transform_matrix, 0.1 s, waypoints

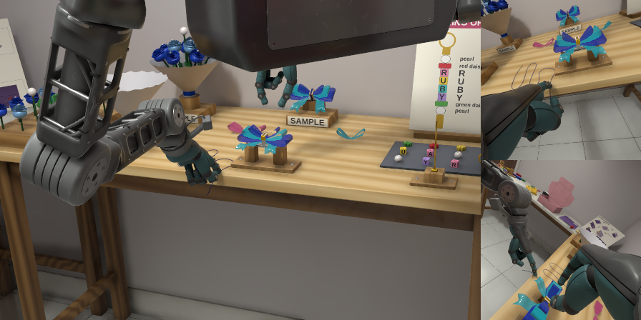R 473 -196 959, 9 11 -99, 65 75 14, 11, tips 15 29 125, 15 65 126, 7 44 75, -10 40 66. L 444 -17 792, -25 -16 -95, -83 54 13, 0, tips 30 -84 87, 28 -145 94, 5 -40 64, -10 -38 59. Base. Camera -772 504 1348, 84 -41 -34, -46 -89 -6
right matrix: -0.758 0.646 0.092 0.473 0.653 0.750 0.108 -0.196 0.000 0.142 -0.990 0.959; gripper: 0.011; thumb: 0.015 0.029 0.125; index: 0.015 0.065 0.126; middle: 0.007 0.044 0.075; ring: -0.010 0.040 0.066
left matrix: -0.495 -0.832 -0.253 0.444 -0.825 0.541 -0.164 -0.017 0.273 0.127 -0.954 0.792; gripper: 0.000; thumb: 0.030 -0.084 0.087; index: 0.028 -0.145 0.094; middle: 0.005 -0.040 0.064; ring: -0.010 -0.038 0.059
base: 0.000 0.000 0.000

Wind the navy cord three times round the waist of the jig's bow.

right matrix: -0.765 0.636 0.099 0.473 0.643 0.759 0.103 -0.195 -0.010 0.142 -0.990 0.958; middle: 0.006 0.044 0.074; ring: -0.010 0.040 0.065
left matrix: -0.493 -0.831 -0.258 0.442 -0.827 0.540 -0.160 -0.016 0.272 0.134 -0.953 0.795; gripper: 0.001; index: 0.027 -0.143 0.097; ring: -0.010 -0.037 0.059
